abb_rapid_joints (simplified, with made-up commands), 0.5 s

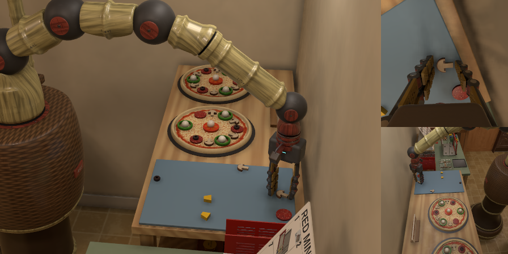R joints -3 60 19 48 0 53 -70, 818 38 33, 1 0 -100, 95 -30 1, 44. Torso joints 335. Base. Camera 827 -1168 1042, -19 81 -56, 97 22 0
MoveAbsJ [-2.7,59.6,18.6,47.8,-0.2,53.2,-69.7], v10, fine, tool0;
g_MoveTo 44.1;
Set_torso [335.4];
Set_base [0.0,0.0,0.0];

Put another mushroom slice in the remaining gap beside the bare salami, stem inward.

MoveAbsJ [-2.7,59.7,18.5,47.6,-0.3,53.4,-69.6], v10, fine, tool0;
g_MoveTo 33.1;
